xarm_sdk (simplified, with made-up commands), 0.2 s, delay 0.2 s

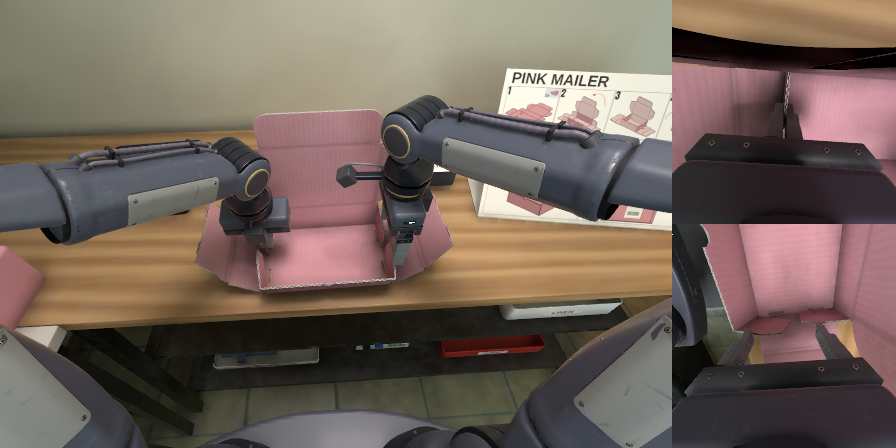R 413 -125 88, 5 0 -100, 100 2 5, 90. L 454 111 37, 21 0 -98, 1 -100 0, 3. Base. Camera 50 -4 540, 66 -4 -75, -5 -100 0
right.set_servo_cartesian([413.0, -124.7, 87.7, 177.2, 0.0, 91.3])
right.set_gripper_position(697)
left.set_servo_cartesian([453.6, 111.3, 36.6, 180.0, -12.1, 0.8])
left.set_gripper_position(20)
base.move(0.0, 0.0, 0.0)

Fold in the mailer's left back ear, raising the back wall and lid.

right.set_servo_cartesian([432.8, -119.8, 81.5, 177.0, 0.0, 91.3])
left.set_servo_cartesian([453.4, 112.1, 33.0, 180.0, -11.9, 1.0])
left.set_gripper_position(32)
